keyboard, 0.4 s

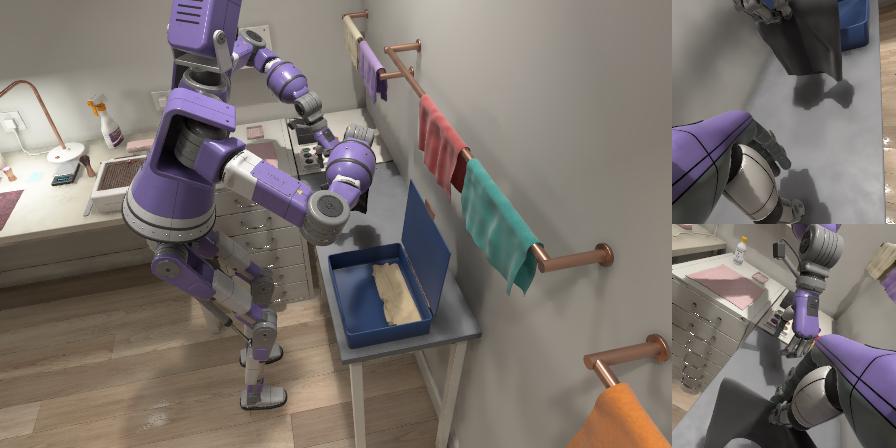R -27 828 1159, -7 100 -1, -16 0 99, 0, tips 16 38 126, 22 53 126, 4 52 126, -13 47 121. L -85 919 1356, -11 99 8, -77 -14 62, 36, tips 15 -21 125, 21 -72 125, 4 -72 126, -13 -73 122. Base. Camera 1757, -4 65 76, 100 6 0

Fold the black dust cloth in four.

L> x1
